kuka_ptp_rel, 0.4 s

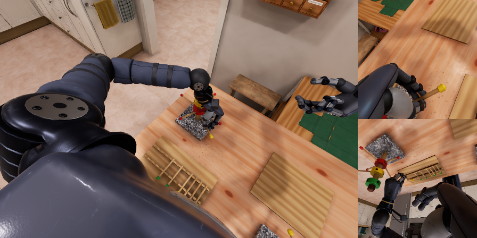R joints 77 30 -72 60 134 -99 112, 549 -65 435, -38 92 6, -32 -6 -94, 42, tips 15 18 125, 24 76 126, 7 75 125, -9 40 66, -21 39 59. L joints 52 50 -73 110 71 -63 24, 418 134 192, -43 -4 -90, -73 60 32, 3, tips 15 -36 124, 24 -54 126, 6 -55 125, -10 -42 56, -22 -42 51. Torso joints 807. Base. Head 38 59. Camera 104 42 763, 41 32 -86, 61 -79 0

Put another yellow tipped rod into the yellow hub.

R: PTP_REL {A1 0.05, A2 -0.01, A3 0.01, A4 0.02, A5 0.02, A6 -0.01, A7 0.07}
L: PTP_REL {A1 7.66, A2 -11.83, A3 -0.30, A4 -14.98, A5 0.33, A6 -12.29, A7 18.84}
L: GRIP(0.0)
